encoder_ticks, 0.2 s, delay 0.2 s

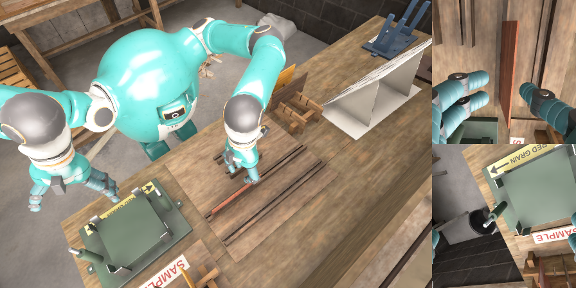R joints 34 138 12 103 -51 108 143, 349 -400 288, -11 -26 -96, 46 84 -28, 126, tips 0 -75 146, 12 74 147, -12 74 147. L joints 136 26 -79 62 -70 98 58, 523 -75 178, -1 1 -100, 99 -15 -1, 30, tips 0 24 146, 12 -23 146, -12 -23 147. Torso joints 391. Base. Camera 714 -305 742, -44 36 -82, 71 70 -7
2433,3618,2183,3221,1467,3271,3680,126,0,-75,146,12,74,147,-12,74,147,3592,2341,1149,2748,1248,3167,2710,30,0,24,146,12,-23,146,-12,-23,147,391,0,0,2048

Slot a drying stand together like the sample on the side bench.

2434,3617,2183,3221,1467,3272,3680,126,0,-75,146,12,74,147,-12,74,147,3568,2292,1136,2712,1223,3126,2701,29,0,24,146,12,-24,146,-12,-23,147,391,0,0,2048
